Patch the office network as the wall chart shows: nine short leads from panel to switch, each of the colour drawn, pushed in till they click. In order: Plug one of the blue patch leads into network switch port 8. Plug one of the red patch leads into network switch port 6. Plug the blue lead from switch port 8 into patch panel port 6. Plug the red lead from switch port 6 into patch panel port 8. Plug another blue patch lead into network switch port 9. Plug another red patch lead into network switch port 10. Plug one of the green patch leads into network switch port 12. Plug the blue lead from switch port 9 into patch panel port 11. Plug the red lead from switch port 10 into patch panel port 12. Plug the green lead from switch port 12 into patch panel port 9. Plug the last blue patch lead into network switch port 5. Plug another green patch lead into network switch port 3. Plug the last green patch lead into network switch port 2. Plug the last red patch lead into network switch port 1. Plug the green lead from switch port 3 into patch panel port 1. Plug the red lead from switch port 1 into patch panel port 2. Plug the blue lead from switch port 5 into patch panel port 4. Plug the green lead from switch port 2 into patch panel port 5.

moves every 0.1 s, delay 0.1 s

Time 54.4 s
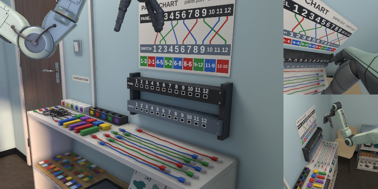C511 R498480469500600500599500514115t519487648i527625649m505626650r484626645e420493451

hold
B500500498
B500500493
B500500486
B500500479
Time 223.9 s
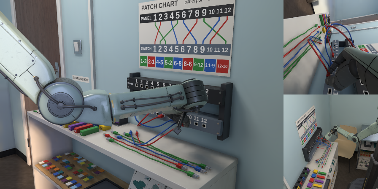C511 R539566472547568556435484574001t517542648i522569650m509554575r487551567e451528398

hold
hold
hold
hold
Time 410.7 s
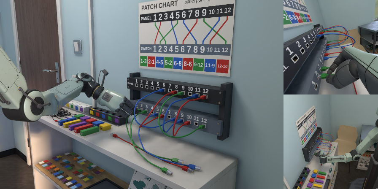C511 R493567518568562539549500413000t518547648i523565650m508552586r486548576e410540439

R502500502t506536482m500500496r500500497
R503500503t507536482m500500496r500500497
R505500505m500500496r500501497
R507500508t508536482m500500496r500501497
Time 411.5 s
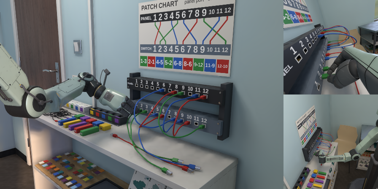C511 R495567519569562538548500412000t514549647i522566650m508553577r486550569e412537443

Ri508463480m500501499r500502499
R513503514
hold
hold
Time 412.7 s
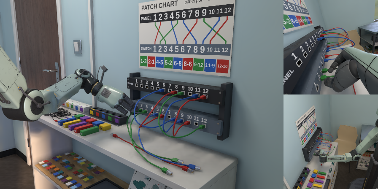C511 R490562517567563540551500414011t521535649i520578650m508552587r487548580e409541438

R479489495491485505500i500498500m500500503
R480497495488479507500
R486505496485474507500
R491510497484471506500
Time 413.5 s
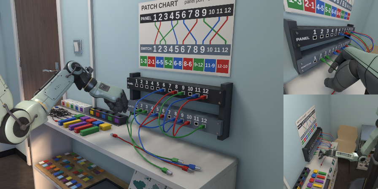C511 R476567514520590539597488478009t519536649i521576650m508552590r486548580e406551419

R487513496486468503500
R487513495487467503500
R492515496488468502500
R498519496489468502500
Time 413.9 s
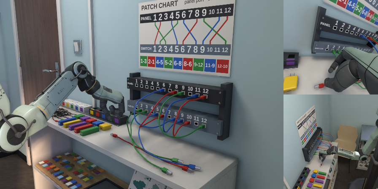C511 R470573512501597525596492528009t519536649i521576650m508552590r486548580e407553414

R506522495491470502500
R514522496493473501500
R516518497495480501500
R513513498497488501500
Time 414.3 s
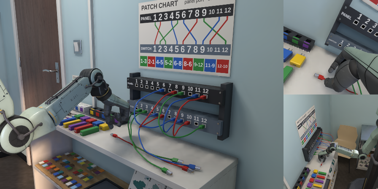C511 R474582510491599512577499563009t519536649i521576650m508552590r487548580e412552413

R508506499499494501500
R502502499500498500500
hold
hold
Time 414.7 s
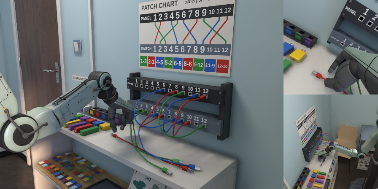C511 R476584510490599511574500568009t519536649i521576650m508552590r486548580e414552413

hold
R498504503t500499500i500501500
R495508507t500498500i500502500
R493512510
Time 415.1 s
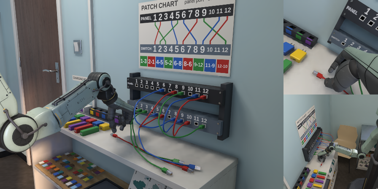C511 R475585511490599511574500567010t519536649i521577650m508552590r487548580e413552413

R492514511500501500500
R493514508
R495512505
R497508502
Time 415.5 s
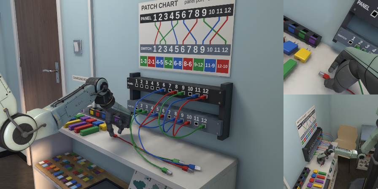C511 R472591515490599510575500567011t519535649i521578650m508552590r486548580e412552414

R499504500
R500502500
hold
hold
hold
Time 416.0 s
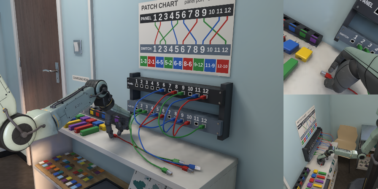C511 R472592515491599511575500567012t519534649i521578650m508552590r486548580e412552414

Rt500504500i500496500
Rt500505500i500495500
Rt500506500i500494500
Rt500505500i501494500
Rt500505500i501494500
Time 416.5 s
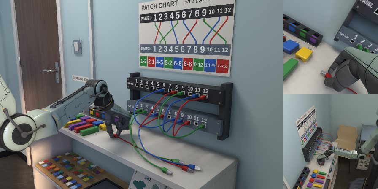C511 R472592515490599511575500567004t519539649i521571650m508552590r486548580e412552414

Rt500506500i501494500
Rt500504499i500496499
Rt501511497i502490497m500500497r500500498
Rt501516495i502484495m500499496r500500496
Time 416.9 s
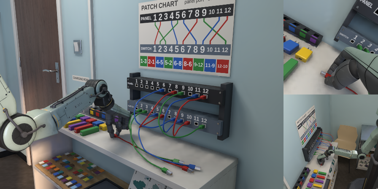C511 R472592515491599511575500567002t519540649i521569651m508552589r486548580e412552414

Rt502517495i503484495
Rm500500496r500500496
R500502499m500500496r500500497
Rm500500496r500500497
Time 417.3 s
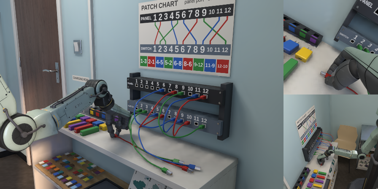C511 R472592515491599511575500567000t519541649i522568651m508552584r487549574e412552414

Rm500500496r500501497
hold
R500501499m500500496r500501497
R500499499499500500500
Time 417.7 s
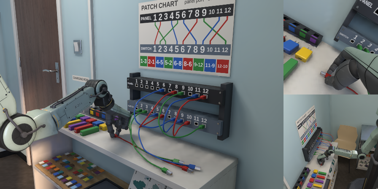C511 R472592515491599511575500567000t519541649i522568651m508552579r486550571e412552414

R501494499499503500500m500501497r500501497
R503487498500507500500
R505482496501512501500t501512497i501488496m500502499r500501498
R507480493501518501500t501509498i500492497r500501499
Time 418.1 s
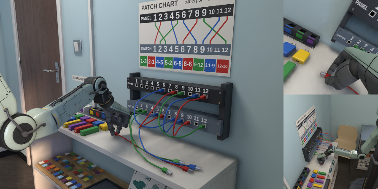C511 R473587514491599512581500559001t519541649i522568651m508553576r486551568e412552415

R508480492501522501500i500491497m500501501r500501500
R507481493501525502500t502511497i502490497
R506482494501526502500t502513496i502488496m500500499
R506482495501526501500t502514496i502487496m500500499
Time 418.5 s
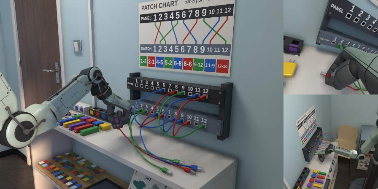C511 R476579511494598517597502526002t519541649i522569651m508554577r486551568e412551418

R504484496502527501500t502515496i502485495r500500499
R503485497503527501500t502516495i502484494
R501486498502527501500
R500487499502527501500
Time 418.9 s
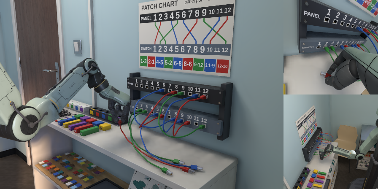C511 R478572509500597522599503485001t518541649i522568651m508554576r486551567e412548425

R499488501502527500500
R498488503502527500500
R497489504502526499500
R498491505501524499500
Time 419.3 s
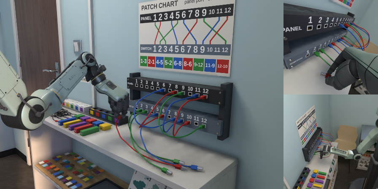C511 R478567510510596525585504447001t517541649i522568651m508554576r486551567e413542434

R499493506500520500500
R502494507499515501500
R504497507498509501500
R504499505498504501500t504514496i502487496
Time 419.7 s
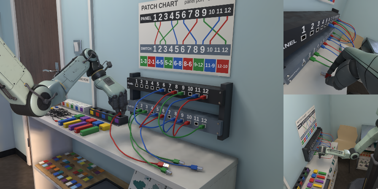C511 R479565513516597521570504429001t517541649i522568651m508554576r486551567e415535444

R503499503t504513496i502488496m500500499
R501499501t503509498i501492498
Rm500500501r500500501
Rm500500502r500500502
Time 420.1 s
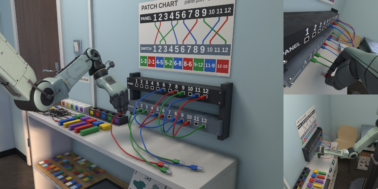C511 R479565514515597520569504428002t518541649i521569651m508554576r486551567e416534445

Rr500499502
hold
hold
R503500503498501501500m500499501
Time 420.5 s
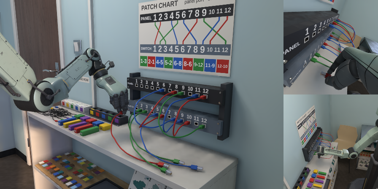C511 R479565514515597520570504428002t518541649i521569651m508554577r486551569e416534445

R507500508497503501500
R512499513495504502500i501490497
R514499515494505502500
R512499513495504502500
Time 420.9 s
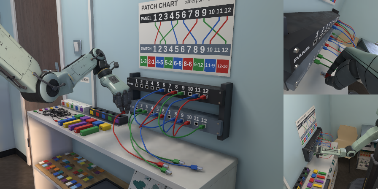C511 R484565518514598512565500424001t518541649i521569651m508553578r486551569e421524454

R508499510496503502500t502511497i502489496
R504499505t502512497i502488496m500501499r500501499
Rt502514496i502487496m500501498
Rt502510497i501491497
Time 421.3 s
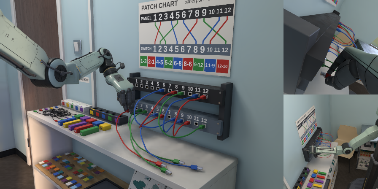C511 R486565521512599507563498422001t518541649i522568651m508554578r486551569e423518459

Rt502509498
Rm500499501r500499501
R502499501
R504499503i501492498m500500502
